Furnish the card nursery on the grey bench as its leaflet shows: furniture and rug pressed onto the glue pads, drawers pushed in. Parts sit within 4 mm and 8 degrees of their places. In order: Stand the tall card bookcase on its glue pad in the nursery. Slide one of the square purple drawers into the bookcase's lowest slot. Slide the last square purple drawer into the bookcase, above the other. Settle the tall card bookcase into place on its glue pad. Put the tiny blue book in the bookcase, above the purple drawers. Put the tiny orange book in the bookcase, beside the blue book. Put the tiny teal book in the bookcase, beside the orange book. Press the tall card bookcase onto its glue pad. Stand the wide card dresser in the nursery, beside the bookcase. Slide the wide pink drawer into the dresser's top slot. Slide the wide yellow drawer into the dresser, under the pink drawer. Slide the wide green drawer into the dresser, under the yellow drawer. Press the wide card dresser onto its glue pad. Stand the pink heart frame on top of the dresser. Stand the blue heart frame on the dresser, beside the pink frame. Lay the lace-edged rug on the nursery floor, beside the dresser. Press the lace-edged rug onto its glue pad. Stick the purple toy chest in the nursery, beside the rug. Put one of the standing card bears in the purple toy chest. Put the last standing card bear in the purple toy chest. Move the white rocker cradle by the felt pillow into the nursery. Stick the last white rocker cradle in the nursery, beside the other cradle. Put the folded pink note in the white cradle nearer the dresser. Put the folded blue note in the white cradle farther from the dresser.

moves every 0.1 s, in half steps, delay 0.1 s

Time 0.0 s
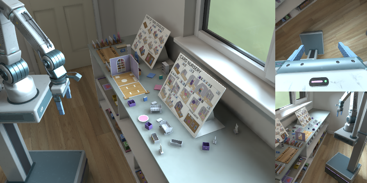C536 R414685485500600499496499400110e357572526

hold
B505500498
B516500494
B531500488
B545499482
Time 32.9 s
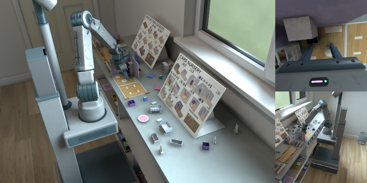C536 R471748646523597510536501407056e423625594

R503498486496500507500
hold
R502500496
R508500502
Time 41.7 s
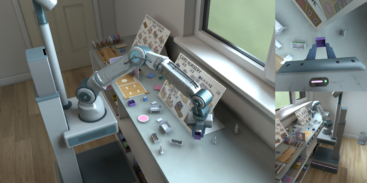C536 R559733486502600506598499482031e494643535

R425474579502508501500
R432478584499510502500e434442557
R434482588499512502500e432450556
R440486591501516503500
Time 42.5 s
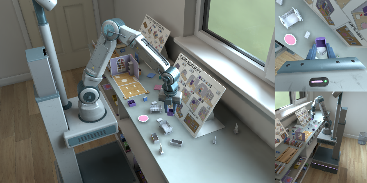C536 R532726524503600505592499461031e463621553

R454500598502524501500
R453500600501524503500
R453498600500522500500
R453500600500522500500
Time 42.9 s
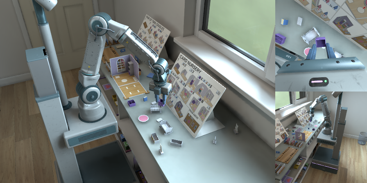C536 R523726543504600505585500447031e448616555

R453500600502524501500
R454500598502524501500
R454500598502524501500
R454500598500524500500
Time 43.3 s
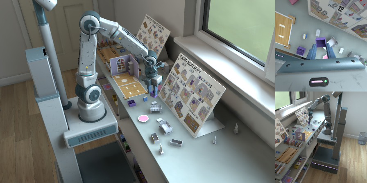C536 R511726568505600505573500431031e439614553

R454500598500524500500
R453500600502524501500
R454500598502524501500
R454504598500522500500
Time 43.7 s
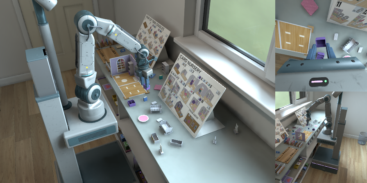C536 R502726587506600504561500421031e436614554

R452506597500520500500
R452510597502518501500
R450514596502516501500e498506548
R450518596502514501500
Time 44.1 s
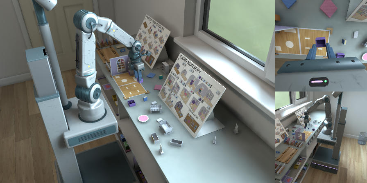C536 R490728610506600504548500412031e436615562

R449522595500512500500
R449528589500510500500
R449532589
R449534589502504501500
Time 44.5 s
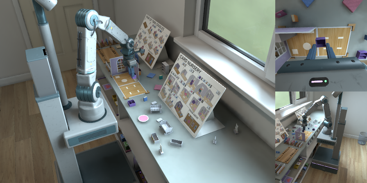C536 R480733628507600503542500409031e435618576

R450534583
R464534560501502498500
R477534538
R489528517502502501500
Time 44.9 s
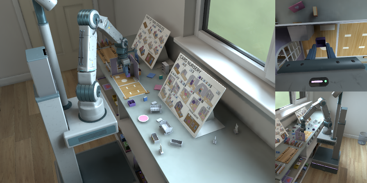C536 R471741644507600503540500408031e434622588

R498520504
hold
R501502498
hold
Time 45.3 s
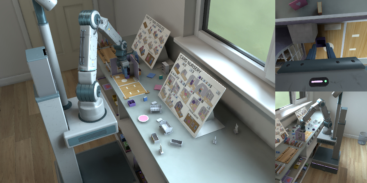C536 R470744645507600503539501408031e434623589

hold
R498482499496488507500
R496462500493478514500
R496450503491476518500
R493454510489476517500
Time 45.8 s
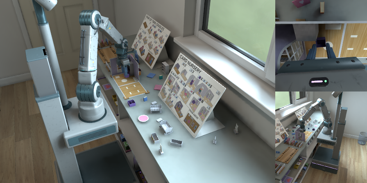C536 R470739645500600500548500412031e437622587

R493472523492484512500
R493490532
R495500524
hold
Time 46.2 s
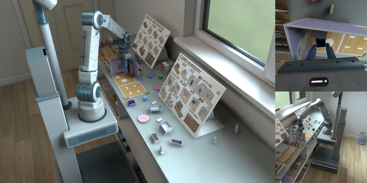C536 R468734650493600495556500417031e438624590

hold
hold
R510508503
R518514504
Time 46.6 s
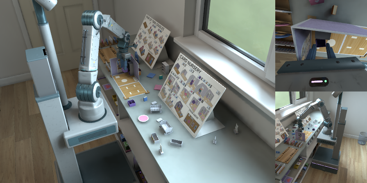C536 R469735651493600496556500417031e438624590

R515510505502502501500
R509502504
R508500502
R508500502
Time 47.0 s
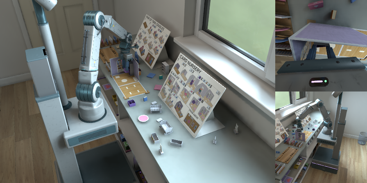C536 R472736652493600497556501417031e440625592

hold
R501498498500502500500
R502498496
R501498498500504500500
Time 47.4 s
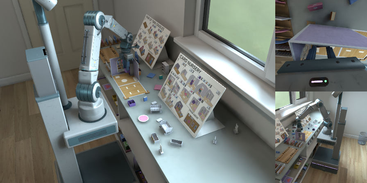C536 R472736651493600497555501416031e440625592

R501498503500518500500
R502498505500528500500
R502498505501522498500
R501498503502510496500
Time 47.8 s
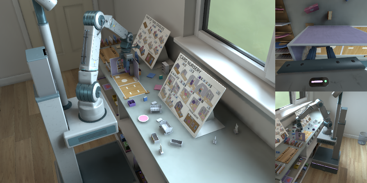C536 R472735652493600498542501409031e440625592

R500500500503502495500
R500500500504500493500
R500502500503500490500
R500502500504500488500
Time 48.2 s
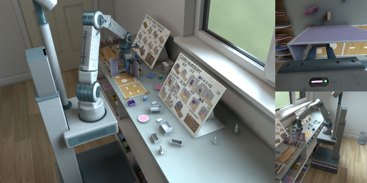C536 R472736652498600500541501409031e438625591

R502500501504502491500
R504500502503502495500
R505502503502502496500
R504502502502502496500
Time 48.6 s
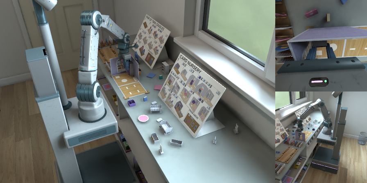C536 R473736653503600502540501408031e436624590

R502500501
hold
hold
hold
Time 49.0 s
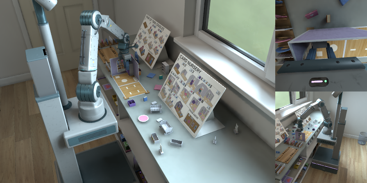C536 R473736653504600503539501408031e436624590

R502500501
R505500503501500498500
R506500501
R506500501
hold
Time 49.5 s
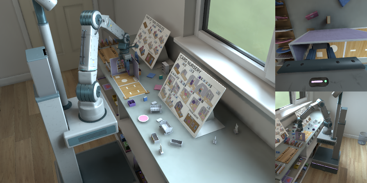C536 R474736653505600503539501408031e436624591

R502500501500500500510
R500500500500500500508
hold
hold
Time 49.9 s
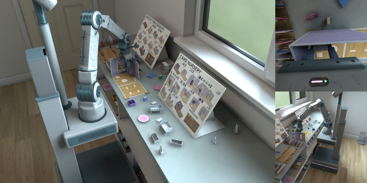C536 R475736653505600503539501408039e436624591

R498500499
R489500495
R479500492e483494494
R478500491
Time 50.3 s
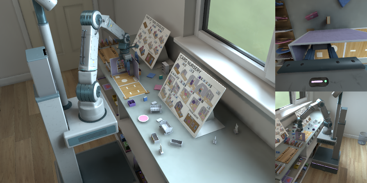C536 R473736653505600503539501408039e435624590

R479500492
R490500493
R497500496501500498500
R505508489504500491500
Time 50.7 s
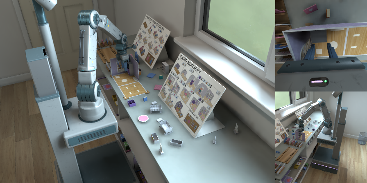C536 R470736651505600503539501408039e433623589

R509516478508500484500
R511526470507500481500
R510532467503500481500
R508532470498498486500
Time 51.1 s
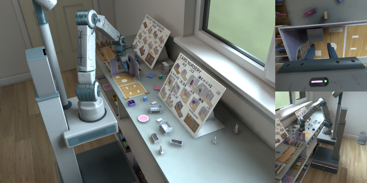C536 R471738648514599508538502407039e430621586

R504506496502498492500
R512500504
R522500509
R522500509
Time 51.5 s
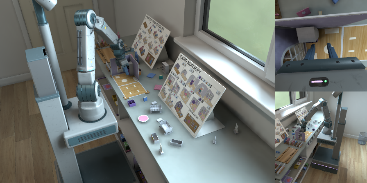C536 R474741647519598509539501408039e431622587

R515498505
R507498504
hold
hold
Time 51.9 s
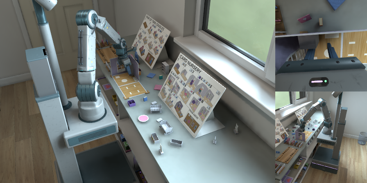C536 R477740648519598509539501408039e431622588

hold
R487498494
R475492488
R474472485
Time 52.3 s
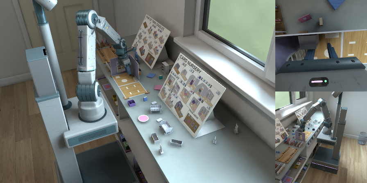C536 R474740647519598509539501408039e430621586

R482456487
R487456489
R490468493500500500540
R496484496500500500540
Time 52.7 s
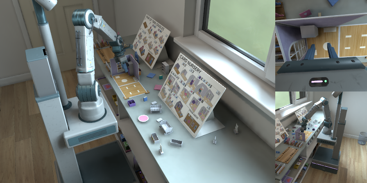C536 R471732644520598510539501408039e428618578

R500494500500500500540
R500500500500500500513
R500500500
hold
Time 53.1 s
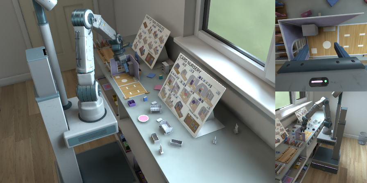C536 R470731644520598510539501408084e428618577

hold
hold
R508488511499500502460
R516474521499500502460
R521464526498500504475
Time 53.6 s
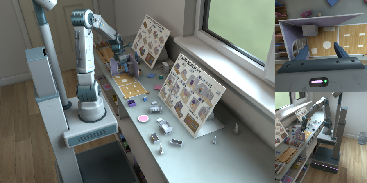C536 R472729646519598509539501408052e429618578

R522458529497502505500
R523458529496502507500
R523464529496500507500
R523482527
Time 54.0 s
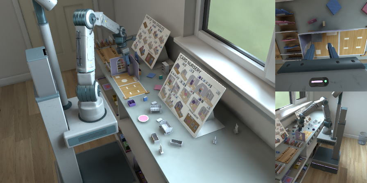C536 R476720652515599507538501407042e431619581

R519500525499500502500
R511504514
hold
hold
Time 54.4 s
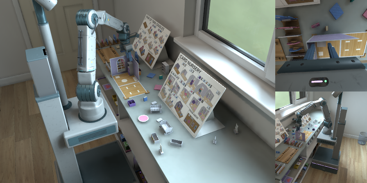C536 R480719656513599506538501408042e432621584

hold
R500520500500502500500
R500538500
R502546501499504502500
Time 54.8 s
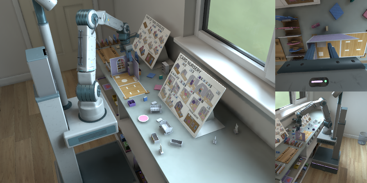C536 R479722656513599506537501407042e433622586

R501544498499504502500
R501536498
R501524498
R501512498
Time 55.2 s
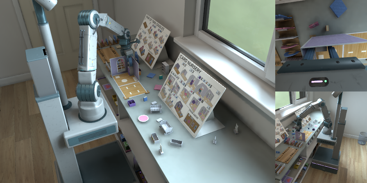C536 R480730656513599505536500407042e434624590

hold
hold
R500500500500500500489
hold
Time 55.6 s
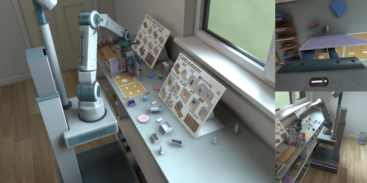C536 R480731656513599505536501407040e434624590

hold
hold
R500500500500500500496
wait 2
R500482500
R498466499
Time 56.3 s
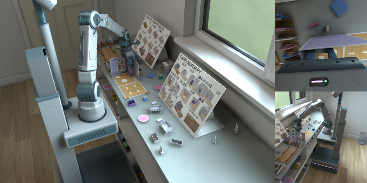C536 R480729656513599505536500407035e434624590

R496476494
R494496490500498500500
R495502493
hold
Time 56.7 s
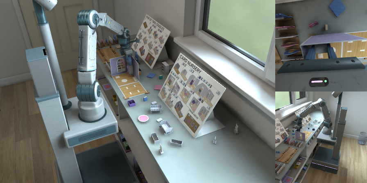C536 R479727655513599505537500407035e433622587

hold
hold
R507508504
R512516508501498503500
R512518508
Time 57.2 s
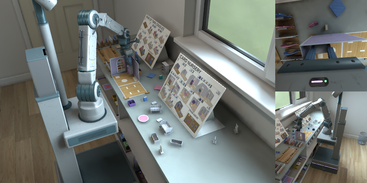C536 R480729655512599505537501407035e434623589

R506514505
R501512503
R500510500
hold
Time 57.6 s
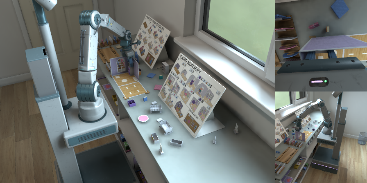C536 R481732656512599506537501407035e435624591

hold
R500506500500500500510
hold
hold
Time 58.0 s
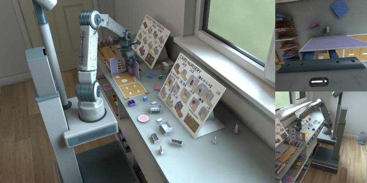C536 R481732656512599506537501407045e435624591

hold
R501496498
R501486498
R500474500
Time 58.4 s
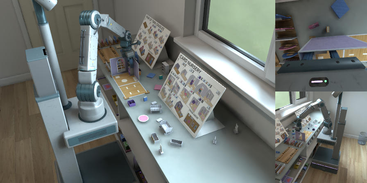C536 R481730656512599506537501407045e435624590

R500464500
R500460500
R500462500
R500470500
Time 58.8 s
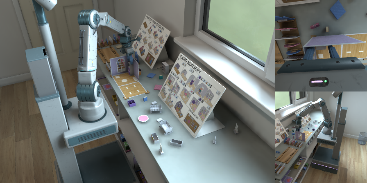C536 R481723656512599506537501407045e434622586

R500482500
hold
hold
hold
R506496479499500502500
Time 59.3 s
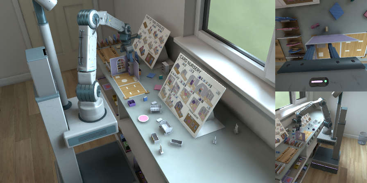C536 R481721656512599506537501407045e434621585

R513494451
R518494422499498502500
R523500404499496502481
R524510396499496502500
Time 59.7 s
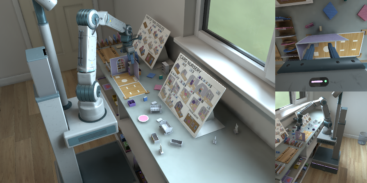C536 R484720644511599506538501408045e435617575

R525520394499496502500
R523526400497496501500
R521528408497496501500
R519524425
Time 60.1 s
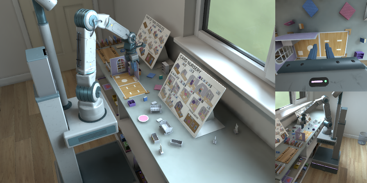C536 R489725621510599505541501409026e435615564

R517520435499498502500
R517524426498496504500
R521528412
R524530402499496502500
